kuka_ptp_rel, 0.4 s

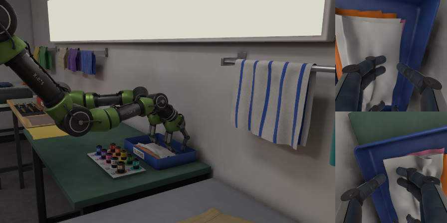R joints -7 30 70 -13 -52 -163, 744 -166 48, 15 -2 -99, -98 11 -15, 20, tips 0 -19 145, 12 18 146, -12 18 147. L joints -24 39 55 -23 -50 -148, 740 -29 49, 14 0 -99, 99 0 14, 20, tips 0 19 145, 12 -18 147, -12 -17 147. Torso joints 647. Base. Camera 23 -1210 487, 53 82 -21, 84 -54 0

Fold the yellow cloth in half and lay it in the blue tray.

R: PTP_REL {A1 -0.11, A2 -0.85, A3 5.03, A4 1.27, A5 -6.81, A6 -1.42}
R: GRIP(20.0)
L: PTP_REL {A1 1.32, A2 -2.81, A3 8.31, A4 3.86, A5 -7.09, A6 -4.60}
L: GRIP(20.3)
